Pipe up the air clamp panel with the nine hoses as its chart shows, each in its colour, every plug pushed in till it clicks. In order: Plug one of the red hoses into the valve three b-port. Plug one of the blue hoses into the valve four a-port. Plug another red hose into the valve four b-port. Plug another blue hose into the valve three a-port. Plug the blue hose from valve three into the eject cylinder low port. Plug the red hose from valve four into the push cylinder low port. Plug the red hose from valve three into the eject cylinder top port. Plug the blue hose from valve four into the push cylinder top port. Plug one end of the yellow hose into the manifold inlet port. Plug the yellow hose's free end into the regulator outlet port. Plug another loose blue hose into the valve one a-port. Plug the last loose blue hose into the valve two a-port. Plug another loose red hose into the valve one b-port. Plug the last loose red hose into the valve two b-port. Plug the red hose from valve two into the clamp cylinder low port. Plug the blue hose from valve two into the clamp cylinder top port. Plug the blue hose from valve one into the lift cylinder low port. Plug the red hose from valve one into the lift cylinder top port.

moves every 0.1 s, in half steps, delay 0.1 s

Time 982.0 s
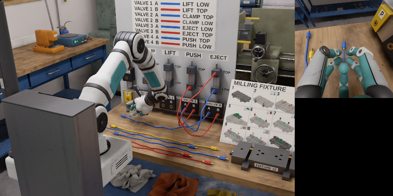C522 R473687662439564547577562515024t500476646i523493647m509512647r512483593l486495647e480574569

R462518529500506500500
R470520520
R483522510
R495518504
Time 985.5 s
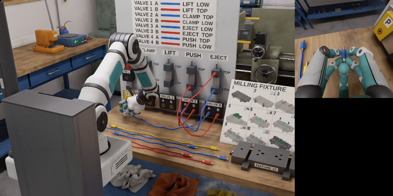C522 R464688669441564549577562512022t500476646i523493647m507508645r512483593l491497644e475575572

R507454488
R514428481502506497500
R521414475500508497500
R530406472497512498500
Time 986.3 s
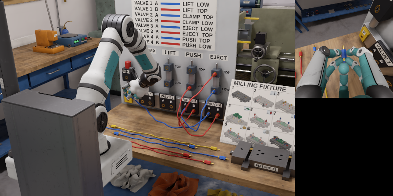C522 R473661662451567555580559499022t500476646i523493647m507508645r512483593l491497644e472553555

R559428466490530497500
R564434467490532497500
R565442468490532497500
R564450470490534500500
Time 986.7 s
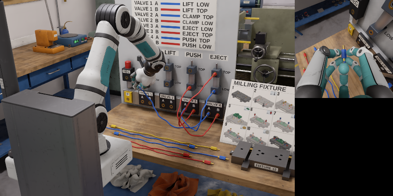C522 R486646655464572559579557478022t500476646i523493647m507508645r512483593l491497644e470544543

R564456473490534500500
R565462476491534499500
R564466477493534500500
R564470477494536501500
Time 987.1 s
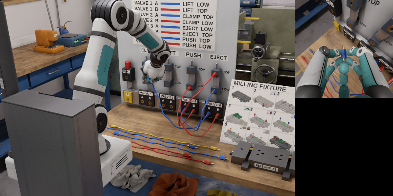C522 R500637650479577561570555455022t500476646i523493647m507508645r512483593l491497644e468539535

R565474478494536501500
R564476480496536499500
R565480483497536500500
R563482484499536502500
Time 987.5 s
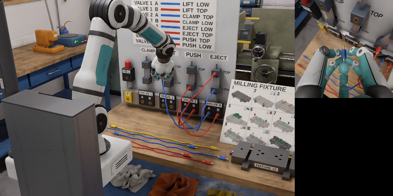C522 R514632646495579561555553436022t500476646i523493647m507508645r512483593l491497644e467537531

R564484487499536502500
R566486491500536503500
R565488496503534502500
R562492500503532502500
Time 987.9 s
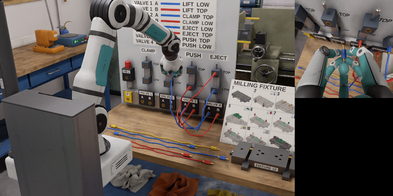C522 R529628644510579560536554424022t500476646i523493647m507508645r512483593l491497644e469537530

R556494509504528501500
R542496513503520500500
R528496516503510500500
R513498512
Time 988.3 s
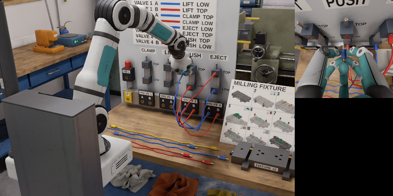C522 R541627646520578559519556420022t500476646i523493647m507508645r512483593l491497644e472539533

R506498505501502498500
hold
hold
R500498500
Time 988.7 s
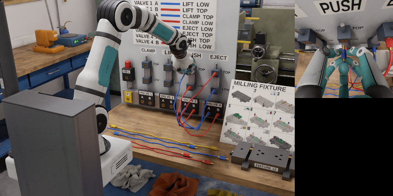C522 R543627648522577559518557420022t500476646i523493647m507508645r512483593l491497644e473540534

R502498501
hold
R501498498
hold
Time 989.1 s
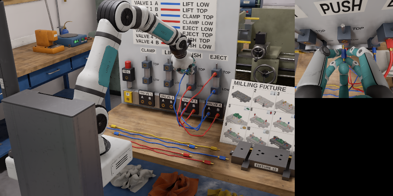C522 R543628648522577559518557420022t500476646i523493647m507508645r512483593l491497644e473541535

hold
R508500506500502500500
R513502512500504500500
R512506511
R506504505
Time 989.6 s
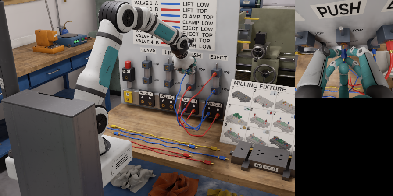C522 R545628650523577559517557419022t500476646i523493647m507508645r512483593l491497644e474542536

R502502501
R500502500
R500502500
R502500501
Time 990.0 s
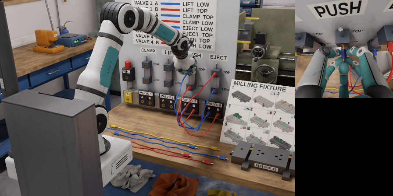C522 R545629651523577559516557419022t500476646i523493647m507508645r512483593l491497644e475543538

R503496502
R502494504
hold
R502496501
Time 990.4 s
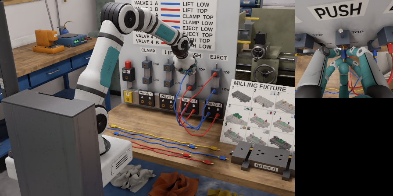C522 R545629652523577559516557419022t500476646i523493647m506509645r512483593l490498644e475543538

hold
hold
hold
R504496505
R507494510
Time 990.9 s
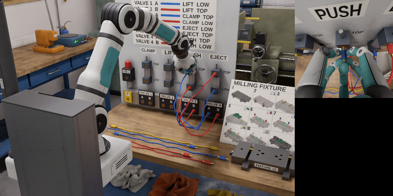C522 R546629652523577559516557419022t500476646i523493647m506510645r512483593l490498644e475543538

R508492513
R508492513
R509490514
R511492515l515502491
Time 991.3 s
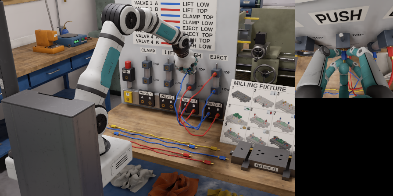C522 R546628654523578559516556419023t500476646i523493647m504512645r512483593l489501644e476544540

R509494514m493486491
R508494513l516501491
R508496513
hold
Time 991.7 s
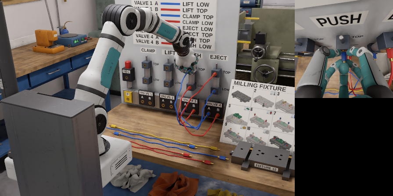C522 R547627655522578558516556419025t500476646i523493647m502515645r512483593l487504644e477545541

hold
R505498514
R502498514
R503496512
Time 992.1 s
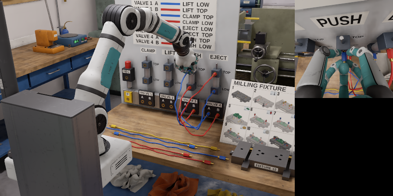C522 R547627655522578558516556419025t500476646i523493647m502516645r512483593l487504644e477545541

R505494511
R507492510
R509494509
R509496509
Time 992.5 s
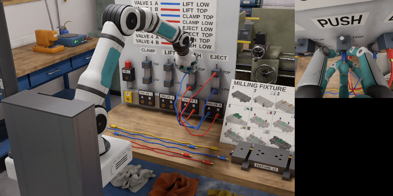C522 R547627655522578558516556419025t500476646i523493647m502517645r512483593l487504644e477545541

R511498508
R509500509
R507500510
R505500511
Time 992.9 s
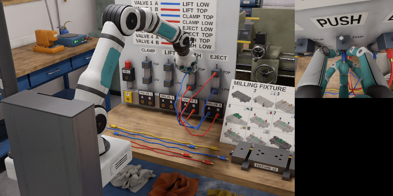C522 R547627655522578558516556419025t500476646i523493647m502516645r512483593l487504644e477545541

R503500512
R505498511
R507496510
R507496510
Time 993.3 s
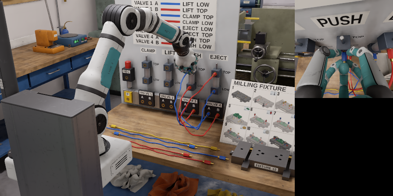C522 R547627655523578558516556419025t500476646i523493647m502516645r512483593l487504644e477545541

hold
Rt500501501
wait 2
R505496514
R504496515t500499500
R504494515t500498499
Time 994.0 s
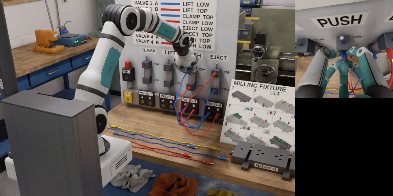C522 R547627655522578558516556419024t500477647i523493647m502516645r512483593l487504644e477545541

R505490514t500497499
R508490513t500497498
R510492510t500499499
R511494508t500500501i501499500
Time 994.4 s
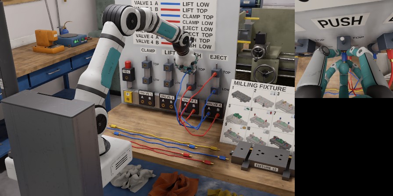C522 R547627656522578558516556418026t500475645i523493646m501518645r512483593l486505644e477545541

R511498508
R510500510
R509502511
R506502512
